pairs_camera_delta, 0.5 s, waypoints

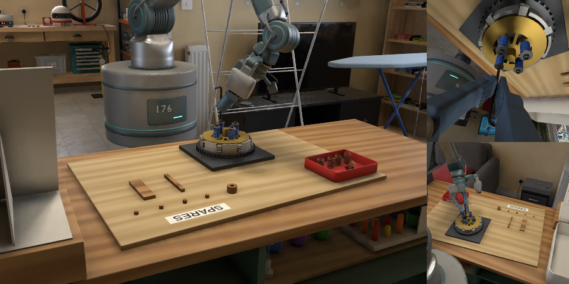R 27 -100 1189, -58 67 47, -39 28 -88, 4. Base. Camera 431, 1 -95 -32

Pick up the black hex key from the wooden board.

position x=+0 y=+2 z=+1 rotation rx=+0.0 ry=+2.8 rz=+1.0 grip=-4 | base forward=+0 left=+0 turn_left=+0.0
